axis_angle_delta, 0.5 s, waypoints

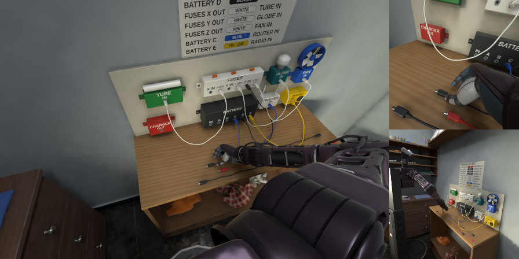R 355 -348 843, 18 46 -87, 93 -37 0, 12, tips 13 22 105, 13 57 105, 6 36 62, -9 34 55, -18 33 50. Base. Head -37 50. Camera 111 -50 1499, 51 -38 -77, -60 -80 0

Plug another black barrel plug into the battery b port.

position: 0.5 1.0 -2.1; rotation: 0.27 -0.02 0.96 0.6; gripper: 1.1; thumb: 0.0 -0.1 0.0; index: 0.0 0.0 0.1; middle: 0.0 0.0 0.0; ring: 0.0 0.0 0.0; little: 0.0 0.0 -0.1
base: 0.0 0.0 0.0
